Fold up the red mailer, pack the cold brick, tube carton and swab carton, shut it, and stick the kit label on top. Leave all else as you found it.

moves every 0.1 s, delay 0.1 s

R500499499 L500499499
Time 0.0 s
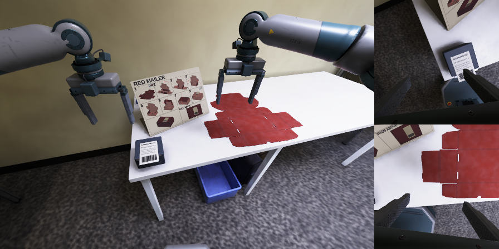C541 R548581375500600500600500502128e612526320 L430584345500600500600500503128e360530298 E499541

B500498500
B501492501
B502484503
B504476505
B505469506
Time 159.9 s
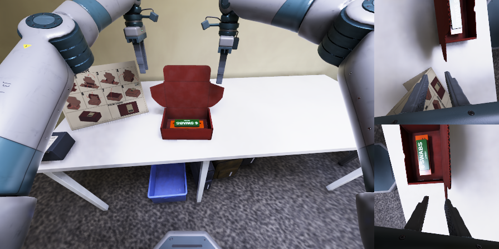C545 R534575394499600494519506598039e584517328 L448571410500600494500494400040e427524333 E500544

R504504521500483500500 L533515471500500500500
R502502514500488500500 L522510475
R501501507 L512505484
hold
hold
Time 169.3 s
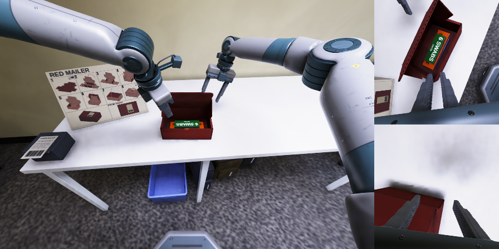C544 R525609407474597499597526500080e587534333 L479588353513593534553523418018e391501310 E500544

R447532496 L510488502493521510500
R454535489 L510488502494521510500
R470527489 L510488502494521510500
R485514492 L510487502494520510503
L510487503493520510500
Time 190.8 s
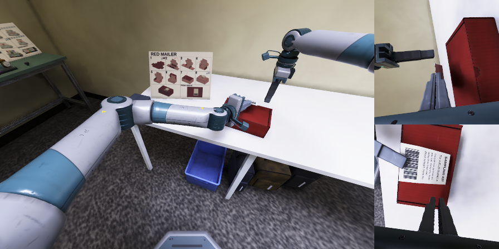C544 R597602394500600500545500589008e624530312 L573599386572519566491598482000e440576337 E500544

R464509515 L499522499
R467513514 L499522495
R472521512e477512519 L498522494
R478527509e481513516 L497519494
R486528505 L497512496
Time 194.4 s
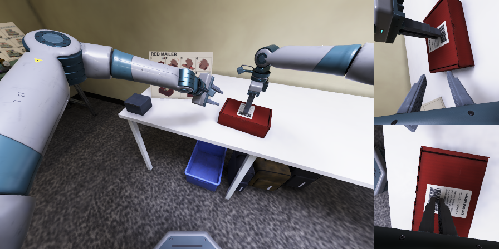C544 R574614387500600501545499589008e620532316 L538599397564560548470577443050e420529334 E500544

R498511498 L472488516489499506500e494496498
L474489513490500505500e490508501
L483492506493501503500e493512503
hold
hold
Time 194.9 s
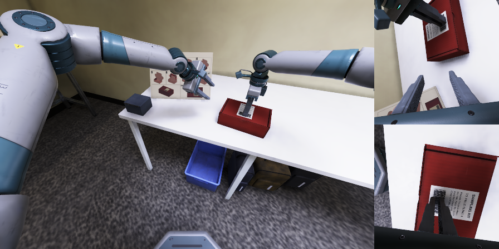C544 R573618386500600500546499589009e621534316 L527594403559571540466566433061e418523332 E500544

hold
hold
R500483497
R504464494500500501505 L499499499
R514452485 L499499499500500500500
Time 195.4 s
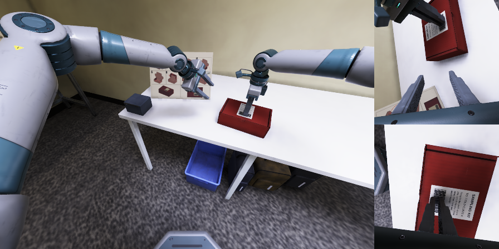C545 R573616385500600500545500589008e621533316 L527594403559571538465565432061e418524332 E500544

R525454474500500500511e523481474
R535464466e529484468
R539471462499500500512
R541475460 L499499499
R541476460499500500512
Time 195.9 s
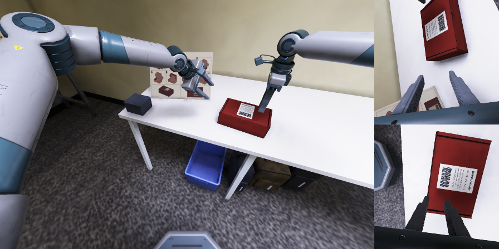C544 R586599374500600501546500589037e631526304 L527594403559571538465565432061e418524332 E500544

R541476460
R541475459500500499511
R541476459e528503458
R539477461e524504461
R528484473e515503474
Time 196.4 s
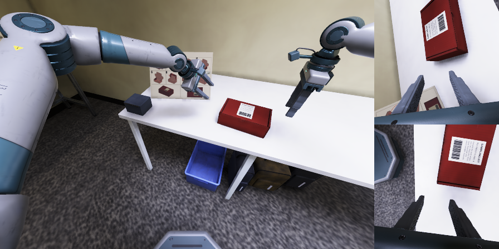C544 R604589357500600501545499589060e646527285 L526594403559571538465565432061e418524332 E500544

R514491485499500500500
R504496495
hold
hold
hold
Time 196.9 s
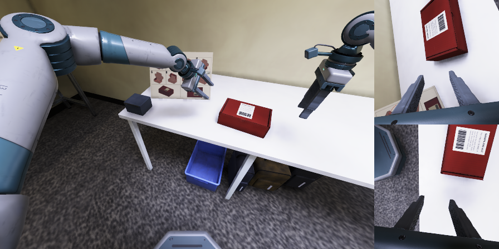C544 R609586352500600500546500589060e651528277 L526594403559571538465565432061e418524332 E500544

hold
hold
R498499499
hold
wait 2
R499498499
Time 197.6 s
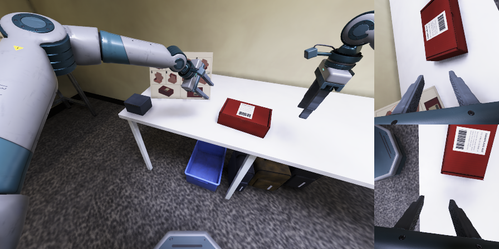C544 R609586352500600500546500589060e650528277 L526594403558571538465565432061e418524332 E500544

hold
hold
hold
hold
hold
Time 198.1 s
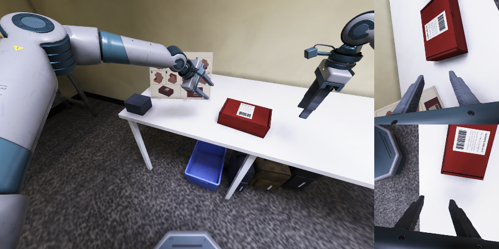C544 R609586352500600500546500589060e650528277 L526594403558571538465565432061e418524332 E500544

done
